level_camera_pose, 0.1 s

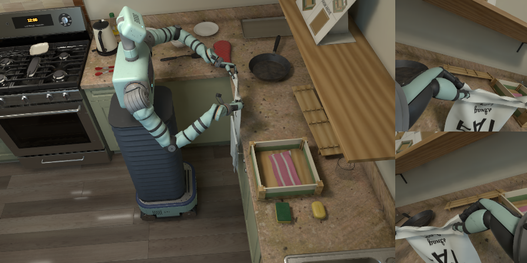R 138 1291 1318, 17 45 88, 98 0 -19, 0, tips 13 34 105, 18 42 105, 4 40 106. L 128 1291 1522, 27 45 -85, -95 1 -30, 0, tips 14 -35 105, 19 -44 106, 5 -40 105. Base. Camera 2421, -5 76 65, 100 7 0
R535823580517545588598500481000t500500500i500500500m500500500 L532823631527545415405501470000t500500500i500500500m500500500 B500500500

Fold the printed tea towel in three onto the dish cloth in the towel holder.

R537814580517546587598500481000t503527487i498481491m500490494 L535814631527546415405500470000t502472487i496518491m500508495
